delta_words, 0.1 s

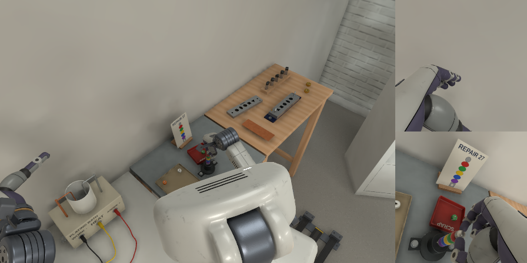R 51 986 803, -1 100 0, -39 0 92, 3, tips 18 33 106, 18 59 108, 6 43 67, -10 40 60, -21 40 54. L -386 477 387, 3 3 100, 99 16 -3, 96, tips 15 12 123, 21 -106 124, 4 -106 125, -13 -107 122, -28 -104 102. Base. Camera 1098, 0 73 69, 100 0 0

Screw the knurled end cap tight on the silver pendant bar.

R down 1 near 1 cw 30 close 3t501510495i502489494m500500497r500501497l500500498 L away 1
